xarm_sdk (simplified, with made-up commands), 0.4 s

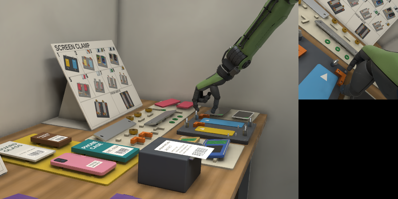R 119 -623 43, -4 -6 -100, 84 -54 0, 26, tips 15 19 124, 15 75 126, 7 44 74, -10 40 66. Base. Camera 623 624 345, -23 -95 -20, -97 22 4
arm.set_servo_cartesian([118.6, -622.8, 43.1, 180.0, 4.4, 57.2])
arm.set_gripper_position(229)
arm.move_thumb(14.5, 18.6, 124.0)
arm.move_index(15.0, 75.1, 125.5)
arm.move_middle(6.6, 43.9, 74.0)
arm.move_ring(-10.0, 39.7, 65.6)
base.move(0.0, 0.0, 0.0)

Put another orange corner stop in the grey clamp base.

arm.set_servo_cartesian([168.0, -586.2, 71.4, 180.6, 3.0, 63.8])
arm.set_gripper_position(239)
arm.move_thumb(14.7, 18.4, 124.1)
arm.move_index(15.0, 76.2, 125.5)
arm.move_middle(6.6, 43.2, 73.3)
arm.move_ring(-9.9, 39.8, 65.2)
